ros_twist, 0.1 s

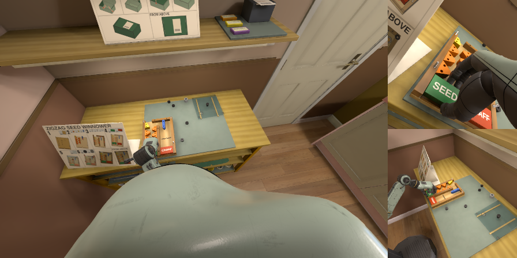R 503 110 57, 2 1 -100, 98 -18 1, 43, tips 19 23 149, 31 85 150, 8 86 150, -13 52 68. Base. Head -20 57. Camera 96 -24 830, 52 -19 -84, -34 -94 0

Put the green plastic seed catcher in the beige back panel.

twist: {linear: {x: -0.023, y: -0.003, z: 0.001}, angular: {x: 0.00, y: 0.00, z: 0.00}}
gripper: {position: 0.029}
thumb: {thumb_x: -0.010, thumb_y: -0.070, thumb_z: 0.010}
index: {index_x: 0.010, index_y: 0.030, index_z: 0.010}
middle: {middle_x: 0.000, middle_y: 0.030, middle_z: 0.010}
ring: {ring_x: 0.000, ring_y: 0.000, ring_z: 0.000}
cmd_vel: {linear: {x: 0.000, y: 0.000}, angular: {z: 0.00}}
head: {pan: 0.00, tilt: 0.00}
